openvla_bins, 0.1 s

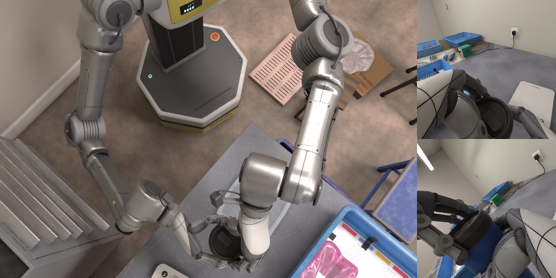R 53 247 800, 97 0 26, 6 97 -23, 71, tips 12 8 134, 25 95 135, 7 96 135, -11 97 131. L 46 243 739, -41 36 84, -41 -89 19, 77, tips 10 4 134, 26 -88 135, 7 -91 135, -11 -84 131. Camera 1017, 0 -21 -98

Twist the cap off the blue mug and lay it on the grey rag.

128 128 128 128 128 128 137 128 128 128 128 128 128 128 128 128 128 128 128 128 128 128 128 127 123 154 128 128 128 128 128 128 128 128 128 128 128 128
